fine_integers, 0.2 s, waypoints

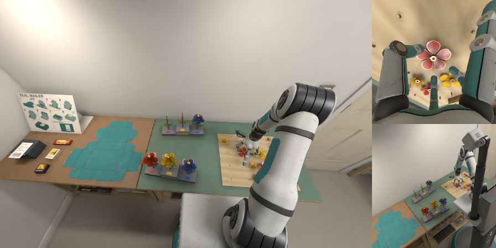R 524 -185 51, 0 0 -100, 0 -100 0, 75, tips 0 -46 147, 111 -36 131, 27 37 146, -27 37 146, -111 -36 131. Base. Camera 20 191 895, 64 4 -76, 7 -100 0
52351,-18463,5085,-31397,51,-31,7543,0,-4588,14668,11081,-3590,13114,2689,3732,14634,-2659,3665,14620,-11055,-3588,13133,0,0,0

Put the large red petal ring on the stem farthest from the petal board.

52338,-18263,3085,-31395,52,-33,7555,0,-4606,14626,11255,-3620,12950,2688,3745,14627,-2726,3671,14610,-11358,-3680,12820,-40,-36,0
